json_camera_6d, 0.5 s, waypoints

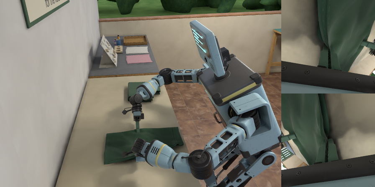R -17 244 1598, 6 97 -23, -3 23 97, 4. L -4 344 1404, -1 38 92, -7 -92 38, 3. Base. Camera 1764, -3 -89 -46
{"right": {"position": [-0.017, 0.244, 1.598], "rotation": [-0.997, 0.055, -0.045, -0.031, 0.231, 0.973], "gripper": 0.004}, "left": {"position": [-0.004, 0.344, 1.404], "rotation": [-0.998, 0.058, -0.034, -0.066, -0.922, 0.382], "gripper": 0.003}, "base": [0.000, 0.000, 0.000]}

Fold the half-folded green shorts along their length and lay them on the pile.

{"right": {"position": [-0.019, 0.215, 1.586], "rotation": [-0.997, 0.058, -0.043, -0.018, 0.371, 0.928], "gripper": 0.000}, "left": {"position": [-0.005, 0.317, 1.387], "rotation": [-0.998, 0.058, -0.033, -0.065, -0.968, 0.244], "gripper": 0.005}, "base": [0.000, 0.000, 0.000]}
